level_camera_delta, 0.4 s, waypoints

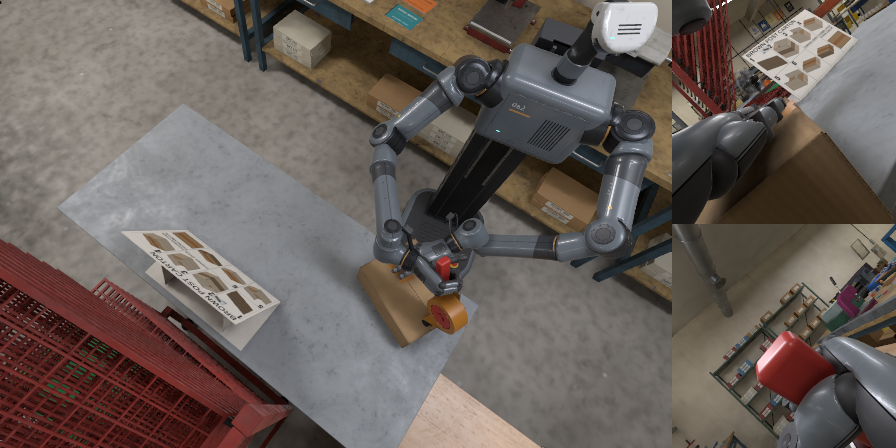R 399 947 299, 100 -4 4, 3 -18 -98, 25, tips 17 -8 123, 24 34 75, 6 34 75, -12 31 74. L 339 1236 433, -35 92 -16, 84 39 38, 26, tips 59 -103 74, 33 -143 97, 6 -148 106, -22 -142 99. Base. Camera 1299, 6 91 42, 100 -7 0

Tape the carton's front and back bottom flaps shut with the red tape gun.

R487502523502500500499t501501500i500501497m500501496r500500494 L542491516502500497502t500500499i500500500m500495496r500498498
